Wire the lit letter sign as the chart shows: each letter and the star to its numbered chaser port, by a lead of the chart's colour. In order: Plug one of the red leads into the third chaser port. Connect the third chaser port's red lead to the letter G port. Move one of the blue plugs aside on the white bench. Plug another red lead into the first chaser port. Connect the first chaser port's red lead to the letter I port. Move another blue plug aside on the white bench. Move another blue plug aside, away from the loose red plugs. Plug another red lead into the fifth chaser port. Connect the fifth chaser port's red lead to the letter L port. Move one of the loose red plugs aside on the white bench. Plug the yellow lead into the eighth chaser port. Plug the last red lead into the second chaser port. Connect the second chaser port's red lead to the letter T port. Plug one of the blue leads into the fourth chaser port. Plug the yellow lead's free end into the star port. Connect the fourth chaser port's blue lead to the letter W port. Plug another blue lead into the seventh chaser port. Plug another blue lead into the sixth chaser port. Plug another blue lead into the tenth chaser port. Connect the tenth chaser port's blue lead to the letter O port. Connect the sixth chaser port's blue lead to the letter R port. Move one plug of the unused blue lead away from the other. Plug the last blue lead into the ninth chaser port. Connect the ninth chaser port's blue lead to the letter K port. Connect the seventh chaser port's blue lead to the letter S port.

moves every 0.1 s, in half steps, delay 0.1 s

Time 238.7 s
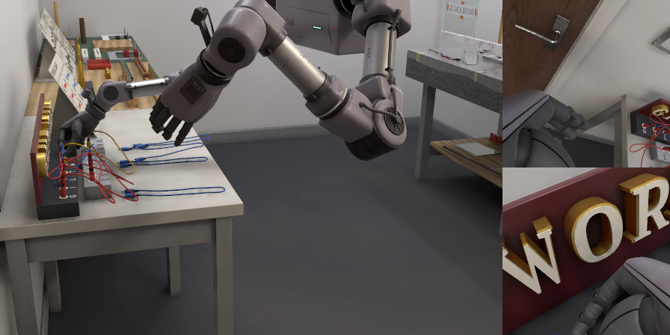C519 R362645694488570430413527541000t514543622i521552624m505545563r488542557l472540551e470590720 L467567532491546588576445536096t515512623i526395624m505394625r484394622l460398603e555578525

Rt501496502i500504502m500499511r500498509l501498508
Rt501499502i500500502
Rt501501501r500499507
Rt500502500i499496500
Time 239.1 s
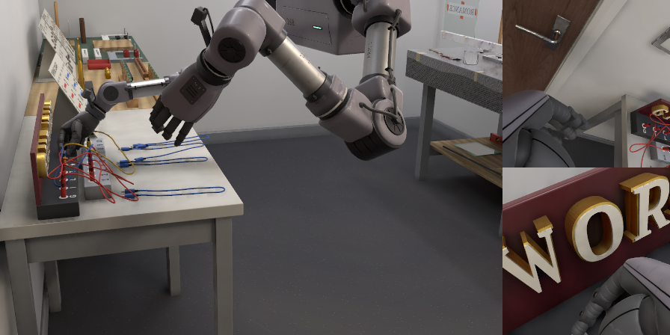C519 R362645694488570430413527541000t515541624i521554625m505543570r489540562l473538556e470590720 L467567532491546588576445536096t515512623i526395624m505394625r484394622l460398603e555578525

Rt500506498i499494498
R499504503490500497500t500506498i499493497m500500497r500500497l500500498
R499508509475498494500t501506498
R500508511473498497500t501506498m500500497r500500497l500500497
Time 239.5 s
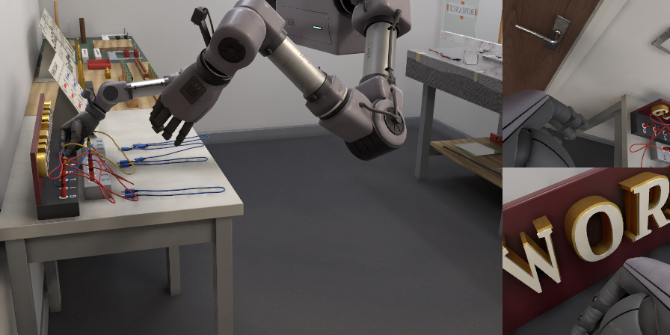C519 R362645694489569428413528541000t514542624i521551626m505544573r489540565l473538559e470589720 L467567532491546588576445536096t515512623i526395624m505394625r484394622l460398603e555578525

R505512507487500499500t501507498i499494498m500500497r500500497l500501498
Rt501508498i499493497m500500497l500501499
Rt502508497i499491496m500500497r500500497l500501499
Rt502509497i499490496m500500497r500501497l500501499
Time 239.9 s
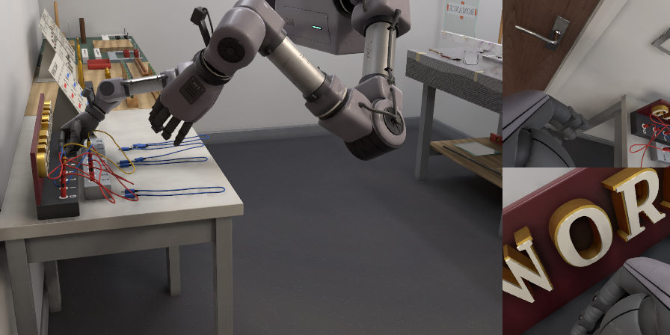C519 R361645695490561421413533537000t514543624i521552626m505544569r489540561l473537554e468587722 L467567532491546588576445536096t515512623i526395624m505394625r484394622l460398603e555578525

Rt502510496i499489495m500500497l500501499
Rt503511496i499488495m500500497r500501498
R501504497t502508497i499491496m500500499r500500499l500501501
R497498497500500500500t502498499i500501499m500500504r500499504l500500503
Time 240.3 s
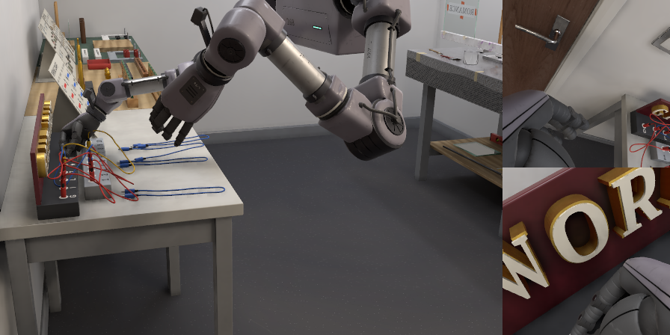C519 R361646696490561422414534537000t513544624i521551625m505544565r488541558l473538552e468587722 L467567532491546588576445536096t515512623i526395624m505394625r484394622l460398603e555578525

R499494503t502488500i501510500m500500509l500500507
R500488511501500502500t501486501i501513501m500500509r500499508l500499506
R500490513m500500505l500500505
R500494506l500500503
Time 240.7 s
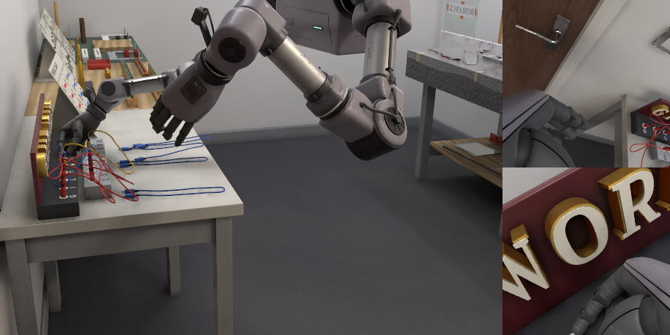C519 R362645696490562422414534538000t515537623i521556625m505543571r489540561l473537556e468587723 L467567532491546588575445536096t515512623i526395624m505394625r484394622l460398603e555578525

Rt500498500
hold
hold
R501500502
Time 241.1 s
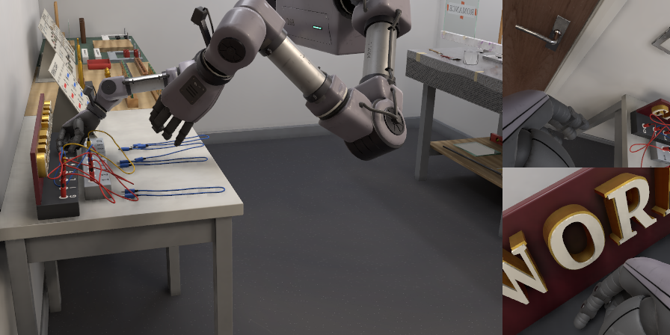C519 R361644697490562422414533538010t514529624i522564626m505543574r489540566l473537560e468586724 L467567532491546588576445536096t515512623i526395624m505394625r484394622l460398603e555578525

hold
R500498500507502502500
R502494499521506505500
R505492496533508509500
R504490494536508510500
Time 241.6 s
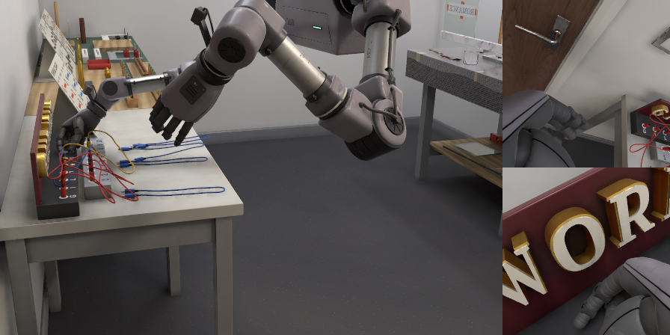C519 R361643698487567427414529541010t514529624i522564626m505543574r489540566l473537560e470588724 L467567532491546588576445536096t515512623i526395624m505394625r484394622l460398603e555578525

R504490492536508512500
R503490490536508512500
R507492489536510512500
R506492487536510510500
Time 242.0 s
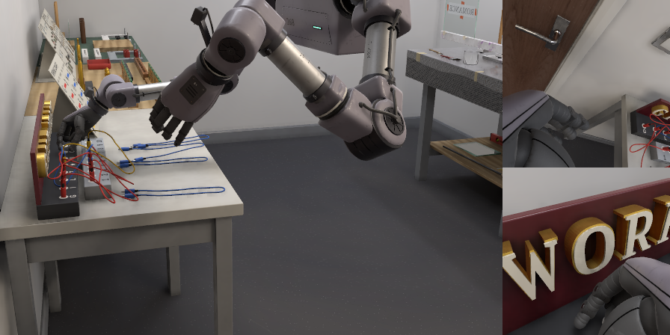C519 R362642697479581445415512551010t515529624i522564626m505543574r489540566l473537560e476593719 L467567532491546588576445536096t515512623i526395624m505394625r484394622l460398603e555578525

R508496486536510510500
R506498483536508510500
R508502480536508510500
R506502476533508509500
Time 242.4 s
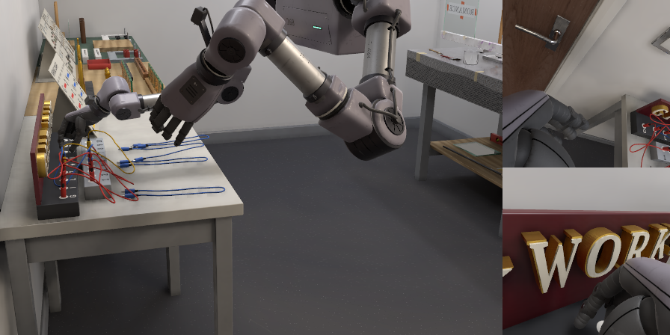C519 R363641696469591472419489557010t515529624i522564626m505543574r489540566l473537560e479598710 L467567532491546588576445536096t515512623i526395624m505394625r484394622l460398603e554578525

R502506476529508509500
R497510475522506507500
R494512477515504505500
R492510479
